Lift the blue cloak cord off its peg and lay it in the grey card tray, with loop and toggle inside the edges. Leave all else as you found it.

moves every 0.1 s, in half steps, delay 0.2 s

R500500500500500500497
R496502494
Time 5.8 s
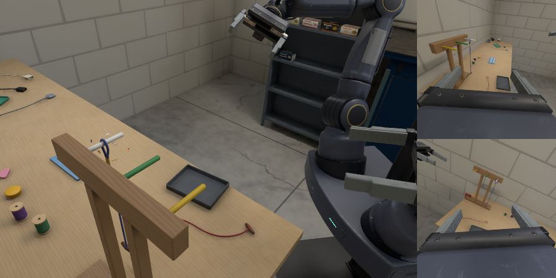C535 R527554435455523414415460534110e632538489 L550562332410516541541499591110e673545342

R489506482500504498488
R476514459500508492500
R461522434500510488480
R451524420499512486500
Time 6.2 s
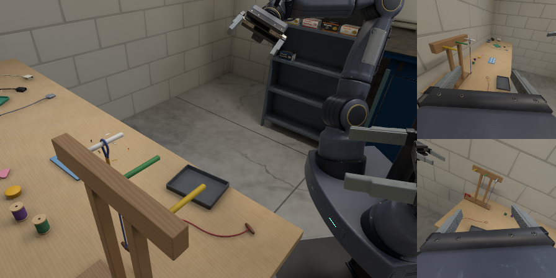C535 R525555430453525415415462536098e630538489 L550562332410516541541499591110e673545341

R447520416499514486491
R447516416501514486500
R445514416501514486491
R445510416498514488500
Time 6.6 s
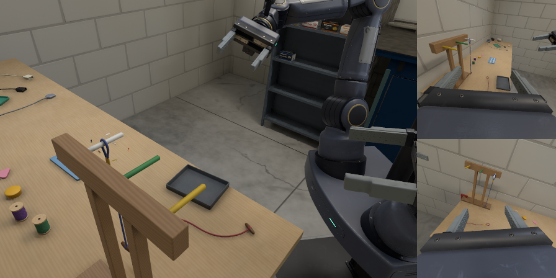C535 R513560412448530420415471544080e616535487 L550562332410516541541499591110e673545342

R445508416498514488491
R447506418499514486500
R445502416499514486491
R443502416498516488500
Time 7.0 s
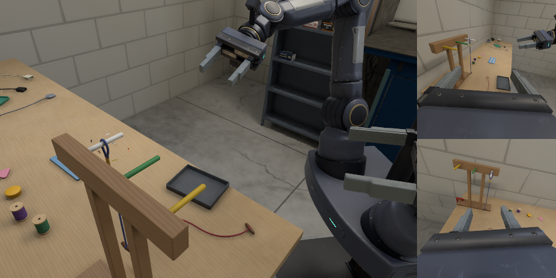C535 R502562394444535425417480552062e599534482 L550562332410516541541499591110e673545342

R445504418500516488492
R445504420501514486500
R441504420499514486500
R439510423498514488500
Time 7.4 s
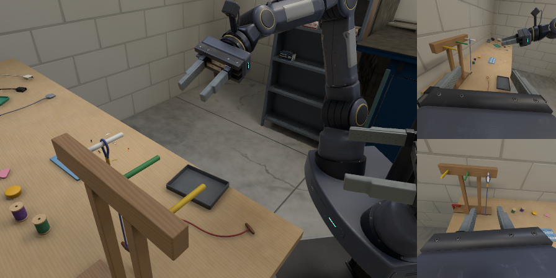C535 R489563376441541431421489561045e585534465 L550562332410516541541499591110e673545342

R439514423500514488500 L502498502
R445518434500514488500
R448522444498512488500
R460520460498510492500e473530433
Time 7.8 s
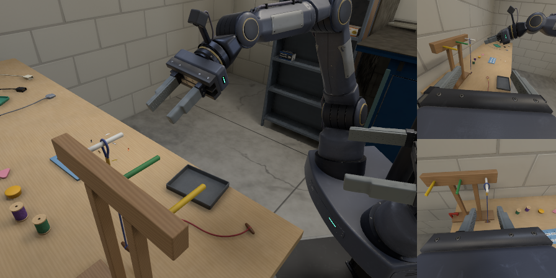C535 R476567359439548437427496568045e574539444 L550562332410516541541499591110e673545342

R475516477500506496500e486520451
R490506488
R498502498500502500500
hold
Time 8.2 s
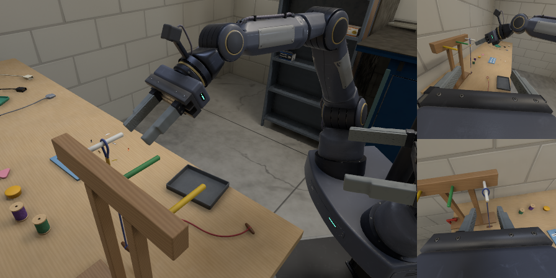C535 R470570352438550440430500572045e570544434 L550562332410516541541499591110e673545342

hold
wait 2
R502496504
R502496506
R502496506
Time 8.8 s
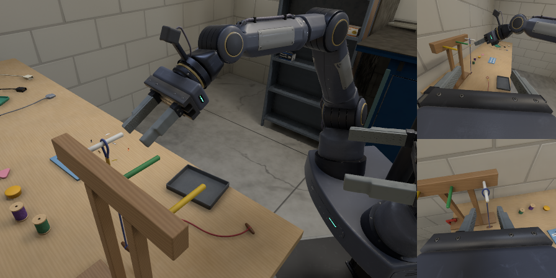C535 R470570352438550440431500572045e570544433 L550562332410516541541499591110e673545341

hold
hold
R494504494500500500496
R483512483500500500487
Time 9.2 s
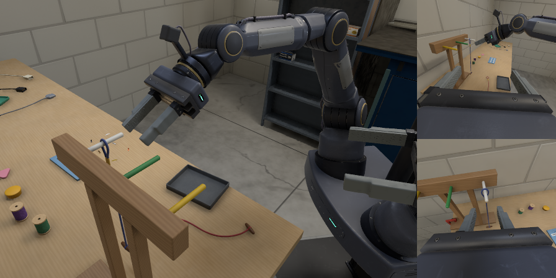C535 R470570353438550440431500572045e570544433 L550562332410516541541499591110e673545341

R469526471
R461530462500498498482
R465530467
R473522475
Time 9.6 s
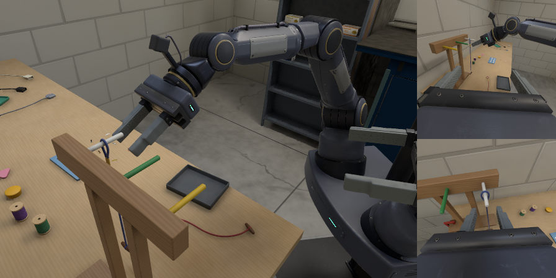C535 R463575347438551440430500572028e563551427 L550562332410516541541499591110e673545342

R485512483
R490506490500500500500
hold
R500500502
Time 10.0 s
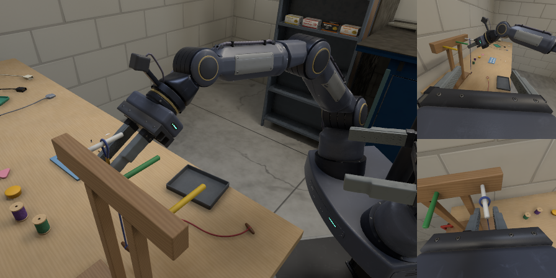C535 R459579342439552440430500571027e559558422 L550562332410516541541499591110e673545342

hold
R502498502500500500473
hold
hold
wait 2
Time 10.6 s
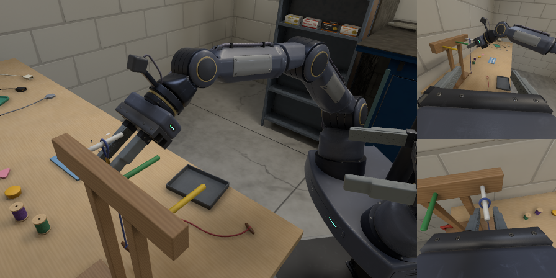C535 R459579342439552440430500571023e558559422 L550562332410516541541499591110e673545342

hold
hold
hold
hold
hold
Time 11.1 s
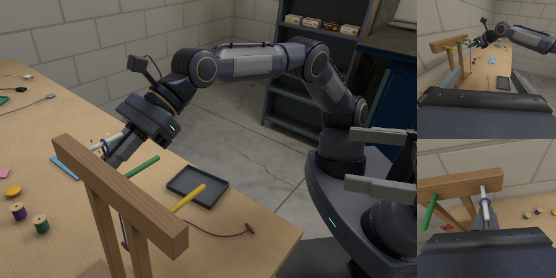C535 R459579342439552440430500571007e558559422 L550562332410516541541499591110e673545342

R504494506
R508490510
R515490517
R519492521
R523494527
R529496531
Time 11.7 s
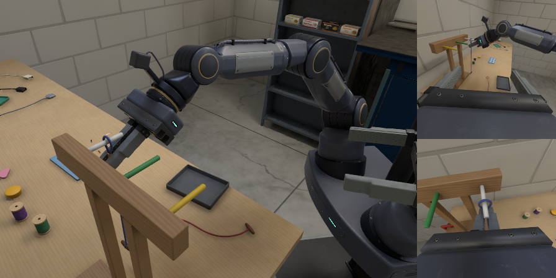C535 R461578345439552440430500572007e561555425 L550562332410516541541499591110e673545342

R531498535
R532498539
R534500545502506498500e543464526
R538500552502512498500e560462510
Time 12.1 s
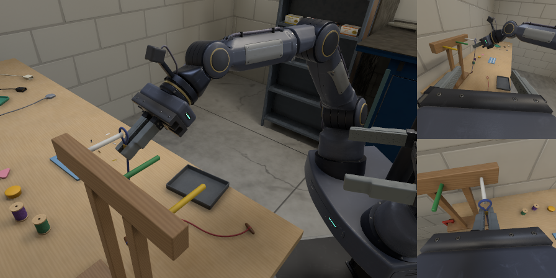C535 R466578351439552440430500572007e567547432 L550562332410516541541499591110e673545342

R537502566502516496500e570462505
R537504580504520494500e574464503
R530508589504522494500e572470499
R526508593504522494500e566478495
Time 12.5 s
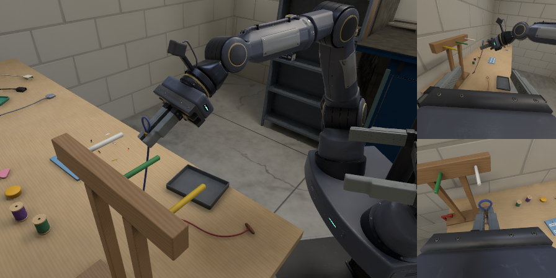C535 R474578363435553446437501577007e581538434 L550562332410516541541499591110e673545341

R518510593504520494500e556486492
R514510593504520494500e548490492
R509512582504520496500e536494489
R507512574504518496500e528496493
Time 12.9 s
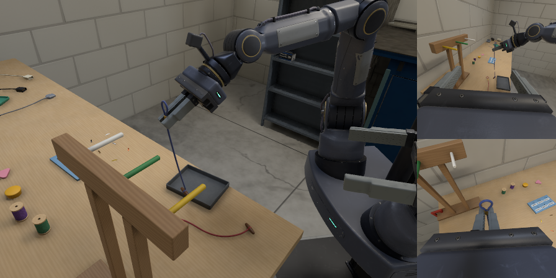C535 R479581385429558460451501587007e593535434 L550562332410516541541499591110e673545341

R503510564502514496500e518498497
R502508554502512496500e512500494
R502506544502510498500e510502488
R503504534502508498500
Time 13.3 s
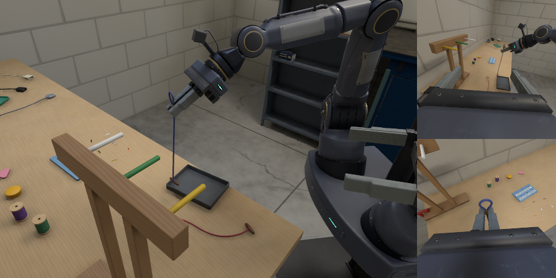C535 R480583399427561469461500592007e598534433 L550562332410516541541499591110e673545341

R501502524
R499502516500504500500
hold
hold
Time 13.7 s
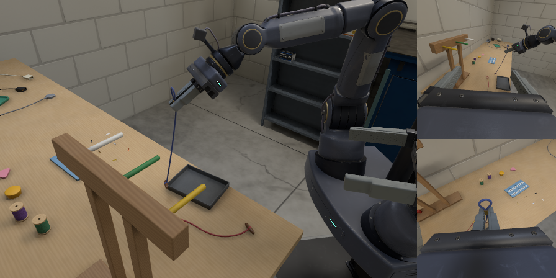C535 R480584404426561472465500594007e599534433 L550562332410516541541499591110e673545342

hold
hold
hold
R502500500
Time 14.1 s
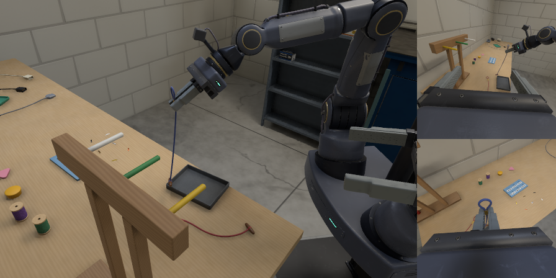C535 R480584404426561473466500594007e599534432 L550562332410516541541499591110e673545342

hold
hold
hold
hold
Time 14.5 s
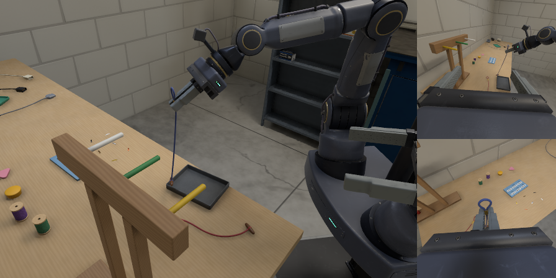C535 R480584404426561473466500594007e599534432 L550562332410516541541499591110e673545342

hold
hold
hold
hold
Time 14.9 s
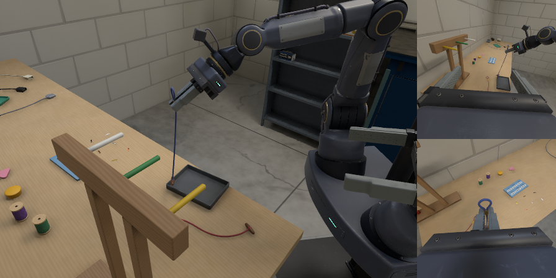C535 R480584404426561473466500594007e599534432 L550562332410516541541499591110e673545342

hold
hold
hold
hold
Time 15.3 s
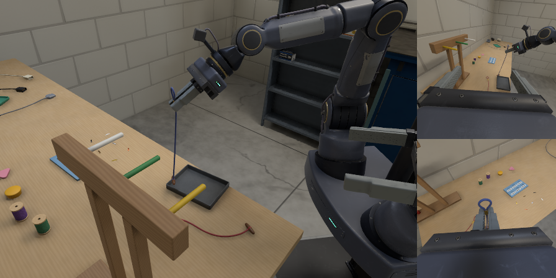C535 R480584404426561473466500594007e599534432 L550562332410516541541499591110e673545342

hold
hold
hold
hold
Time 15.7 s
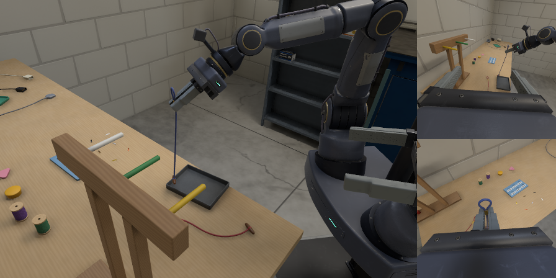C535 R480584404426561473466500594007e599534432 L550562332410516541541499591110e673545342

hold
hold
hold
hold
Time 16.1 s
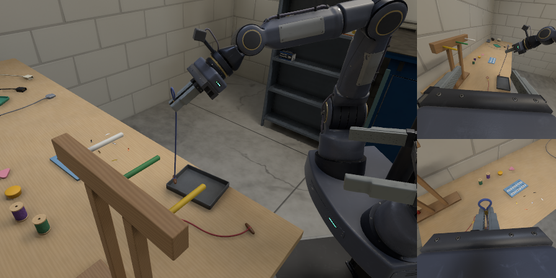C535 R480584404426561473466500594007e599534432 L550562332410516541541499591110e673545342

hold
hold
hold
hold
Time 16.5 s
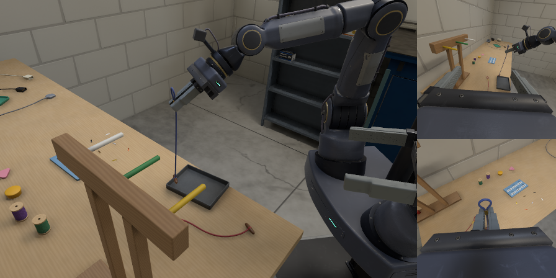C535 R480584404426561473466500594007e599534432 L550562332410516541541499591110e673545342

hold
hold
hold
hold
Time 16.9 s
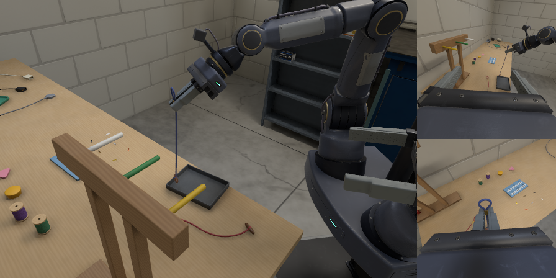C535 R480584404426561473466500594007e599534432 L550562332410516541541499591110e673545342

hold
hold
hold
hold
